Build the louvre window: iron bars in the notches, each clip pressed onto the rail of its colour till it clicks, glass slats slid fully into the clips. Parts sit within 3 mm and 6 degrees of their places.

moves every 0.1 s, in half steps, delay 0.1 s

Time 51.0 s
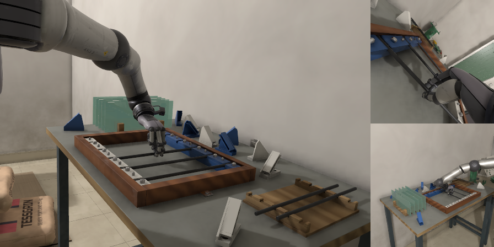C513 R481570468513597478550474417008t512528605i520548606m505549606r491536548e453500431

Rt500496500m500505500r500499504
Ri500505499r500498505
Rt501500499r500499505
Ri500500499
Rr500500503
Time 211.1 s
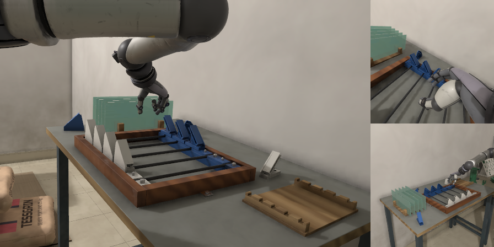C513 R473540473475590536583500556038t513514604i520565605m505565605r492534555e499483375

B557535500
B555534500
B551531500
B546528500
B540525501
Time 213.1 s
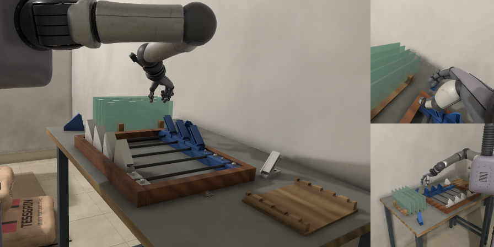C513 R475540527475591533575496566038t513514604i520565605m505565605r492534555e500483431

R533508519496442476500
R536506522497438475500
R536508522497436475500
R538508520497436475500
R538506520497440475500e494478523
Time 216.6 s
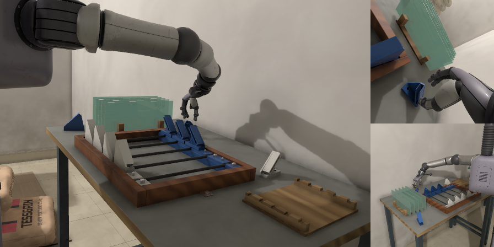C513 R505558542511599509435500576038t513514604i520565605m505565605r492534555e493495454

R502538504
R500526503
R500518500
hold
hold
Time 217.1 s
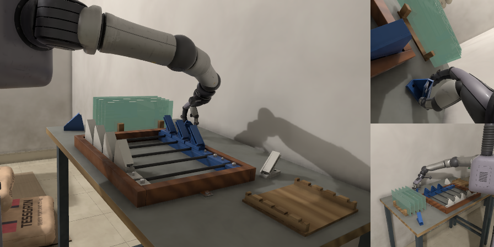C513 R506565543511599509436500577038t513514604i520565605m505565605r492534555e491499457

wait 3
Rt500508500i500491500m500492500
Rt500512500i500488500m500488500
Rt500504500i500496500m500496500
Rt500506499i499498499m500498499r500500499
Rt501509498i499496499m500497499r500500498
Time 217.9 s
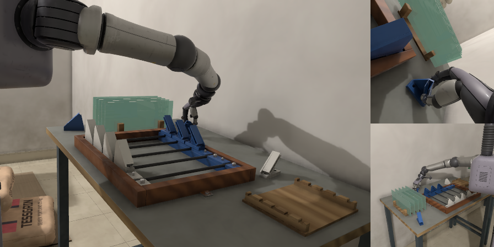C513 R506565543511599509436500577023t513521605i520557606m505557605r492534555e491499457

Rt501512497i499494498m500495498
R498486499m500495499r500500498
R498462496500502500500i500494499r500500498e511488486
R502442478500516500500r500500498
R510432446500538500500r500500498
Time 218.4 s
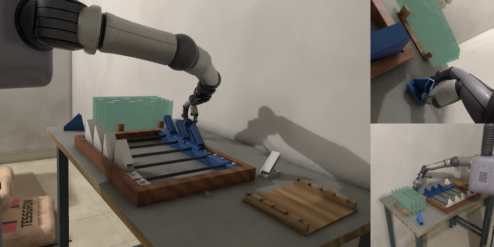C513 R506562543511599509437500578019t513524604i520556605m506556605r492534552e492498457

R515434414500558500500m499495498r500500498
R516440397500568500500
R511446394502570501500r500500498
R510448395500572503500e508448378
R509448397500572503500e500472382
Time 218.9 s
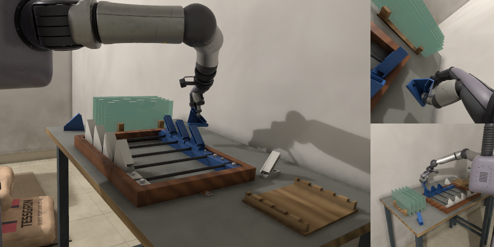C513 R510548523515599503477500597019t513524604i520556605m505556605r492534549e500484432

R512448396500572503500r500501499
R516448397500572500500
R517448396500574500500
R519446397500574500500r500501499
R520448395500574500500
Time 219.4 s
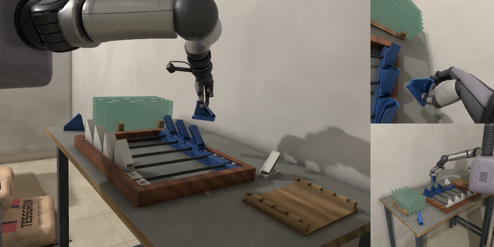C513 R514536497513599496537499593019t513524604i520556605m505556605r492535548e497483403

R520454395497572500500
R519468397497572500500
R517498409497564500500
R513540426497552500500
R510574449497536500500
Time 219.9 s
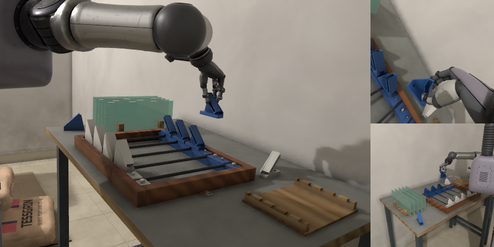C513 R518532476509599490578499563019t513524604i520556605m505556605r492536547e491491389

R504592473
R500588490
R498576499
R497556500
R497538500
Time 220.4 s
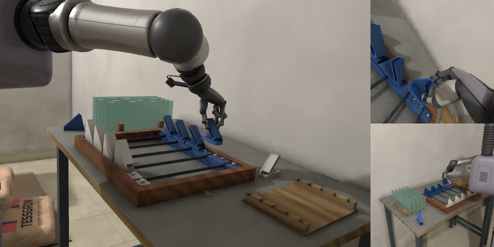C513 R518549472508599488583500556019t513524604i520556605m505556605r492536547e491492389

R499522502500500500500
hold
hold
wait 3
Ri499494498m500496499r500501499
hold
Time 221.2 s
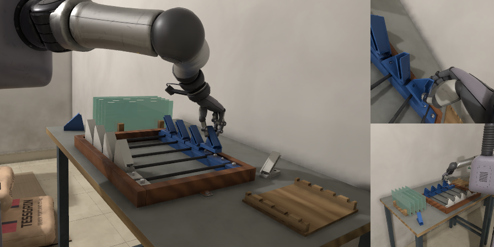C513 R518553472508599488583500556019t513524604i520556605m505556605r492536547e492492390

hold
R499498502
hold
hold
R499506502497500497500
R499512502495498496500
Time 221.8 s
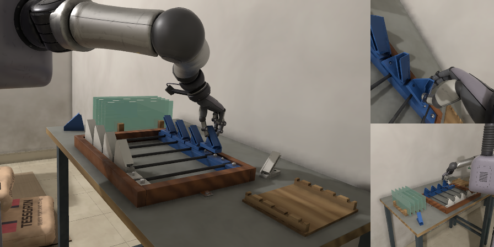C513 R518553472508599488583500556019t513524604i520556605m505556605r492536546e492492390

R499516502
R499514502
R497512500
R497510500
hold
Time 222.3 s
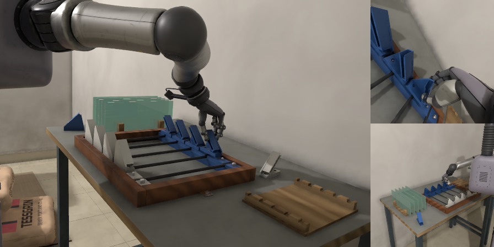C513 R518557472509599486582500557019t512524604i520555605m505556605r492536546e493491392

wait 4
R499500502t500505499i499497499m500498499
Rt501500500i500499500m500499500
Rt500499500i500502500m500502500
Rt500498500i500503500m500503500
Rt500497500i500504500m500504500
Rt500493500i500507500m500507500r500499502
Rr500499504
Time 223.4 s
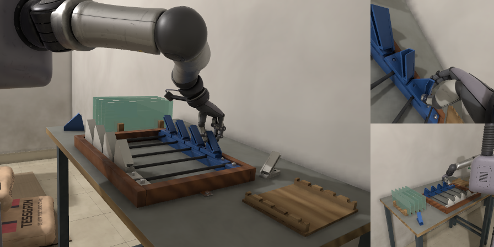C513 R518557472509599487582500557025t512521604i520558605m505559605r492536546e493491392

Rr500499504
Rt500497500r500499505
Rr500499504
R500498500502500501500r500499504
R501498498509500505500
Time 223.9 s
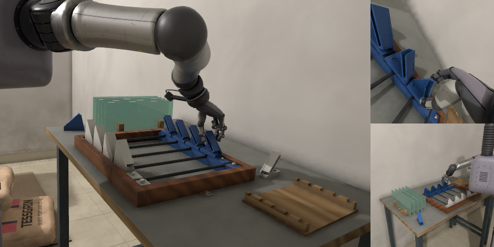C513 R519557472509599487582500557037t512514604i520564605m505564605r492535553e493491392

R504496495514500508500
R503496493515500510500r500500501
R503496493516500513500
R503498493516500513500
R505498494517500511500
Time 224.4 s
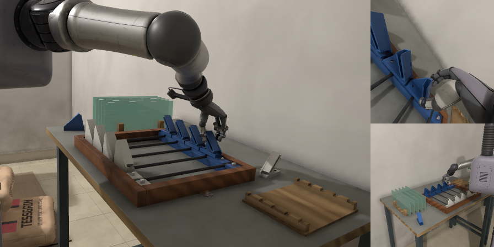C513 R519557471503600495582500557038t512514604i520564605m505564605r492534555e490494387

R505498494517500511500
R505498494517500511500
R505496494517502511500
R505496494517502511500
R505498494517500511500
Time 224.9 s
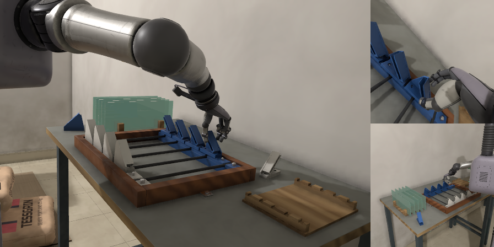C513 R520557470494599508582500557038t512514604i520564605m505564605r492534555e485498381

R503498493516500513500
R503498493516500513500e485502483
R503498493517500511500e486504486
R505498494517500511500
R505498494517500511500
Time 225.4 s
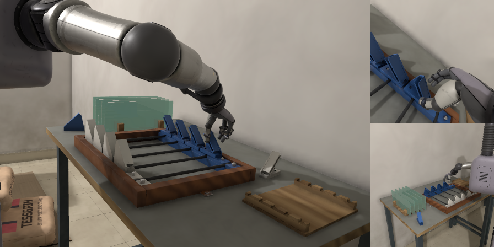C513 R521556469485597521582500557038t512514604i520564605m505564605r492534555e482500377

R506498492517502511500
R508500496517502511500
R514500498514500511500
R521504506511500509500
R527508514
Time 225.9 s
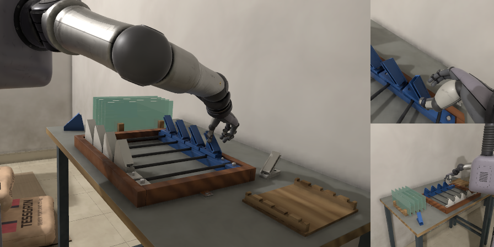C513 R523556468477591534583500556038t512514604i520564605m505564605r492534555e480501375

R522516518
R510524516
R500526510
R492530509500500500500t502501500
R491530511t504502501
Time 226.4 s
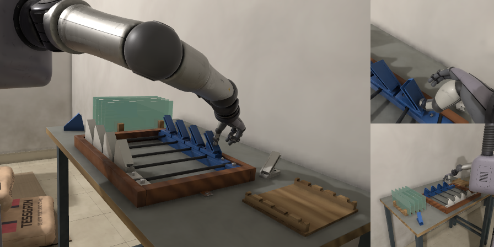C513 R527559470476590536583500556039t509513604i520564605m505564605r492534555e483499379

R491530511t506502501
R491528511t510502502
Rt512503502
R491518508t515504502
R493504505t518505502
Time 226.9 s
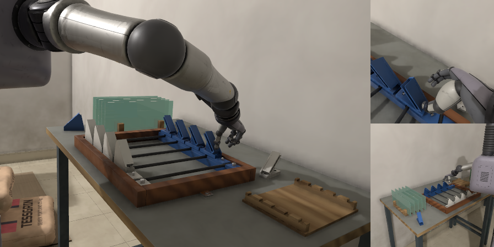C513 R527560470475590535582501557040t503512603i520564605m505564605r492534555e484498380

R496490502t520505502
R497476500t521505501
R498468499t521505500
R500474497
R503482497t501501500
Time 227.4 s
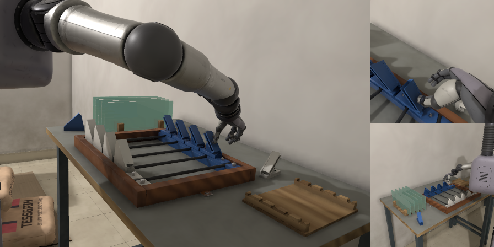C513 R527557470475590535582501557036t521516605i520564605m505564605r492534555e482499378

Rt491498500
R500496500t489497500
Rt491497500
hold
hold
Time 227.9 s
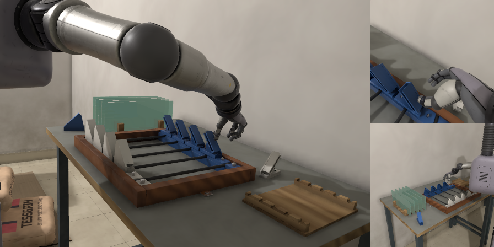C513 R528555469475590536583500556037t515515605i520564605m505564605r492534555e482500377

R504486498499490494500
R509476495500480487500
R519472489499464479500
R526480487497452472500
R531488484496444466500
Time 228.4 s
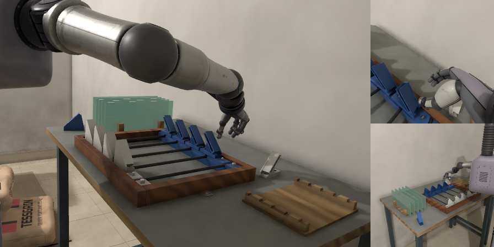C513 R530552468478592532574494567038t513514605i520564605m505564605r492534555e481500377

R534492484496442463500
R535494482496440461500
R533494481496438461500
R533494481496438461500
R533496481496438463500
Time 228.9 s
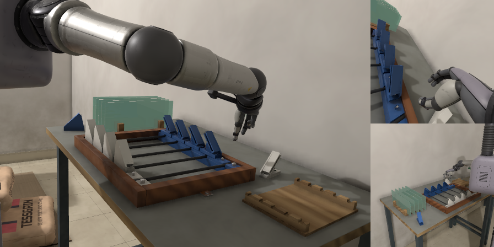C513 R537550464491597523538482591038t513514605i520564605m505564605r492534555e483501380

R533496481496440463500
R532496480496440461500
R532494480496438461500
R532494480496438461500
R532494480496440463500
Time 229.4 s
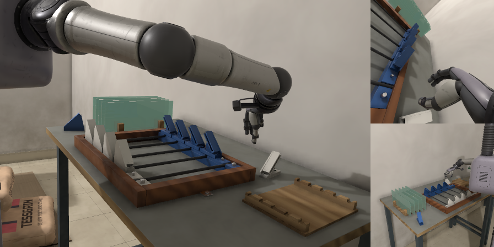C513 R546550459509598520487481597038t513514605i520564605m505564605r492534555e488498385

R532498480496442463500
R531500481496446466500
R527502483497452469500
R521508486497462475500
R516514490498470480500
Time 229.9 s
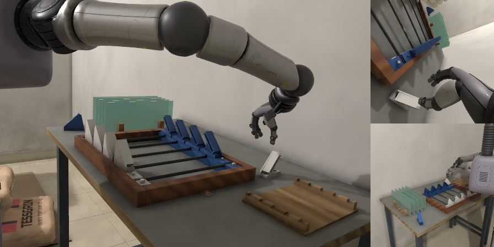C513 R554550454526593525441495581038t513514605i520564605m505564605r492534555e495487397

R508518493499480489500
R503518497
hold
R497504500498500499500
R497500500
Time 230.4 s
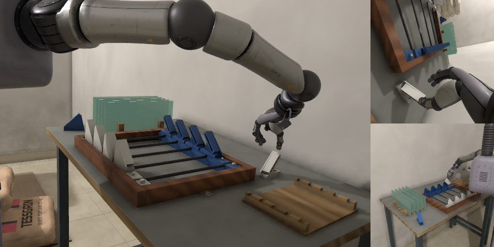C513 R556553453529591528432499573038t513514605i520564605m505564605r492534555e497486401

hold
hold
hold
R503512505
R510526510500498500500
R515540517500496500500
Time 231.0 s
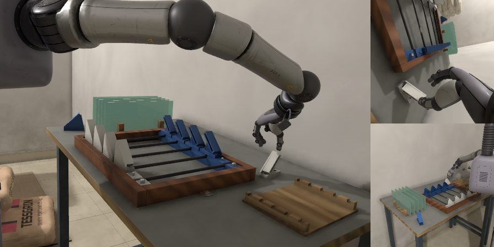C513 R556554453530592527432500574038t513514605i520564605m505564605r492534555e497486402

R516544518501496498500
R512542517
R510534513
R505524509
R502516507
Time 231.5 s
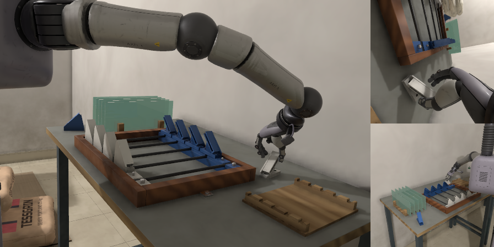C513 R560563456529591529431500572038t513514605i520564605m505564605r492534555e500491414

R500508503
R499502502
hold
hold
hold
hold
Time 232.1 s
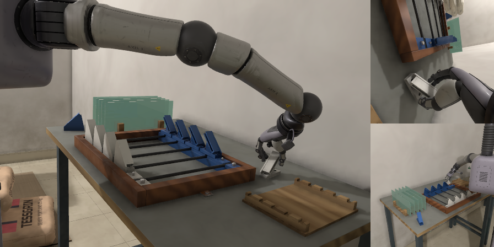C513 R561565457529591529431500572038t513514605i520564605m505564605r492534555e500494417

hold
R497498497
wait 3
Rt500505500i500496500m500496500
Rt500512500i500488500m500488500
Rt500505499i500498500m500499500
Rt500502500i500498500m500498500
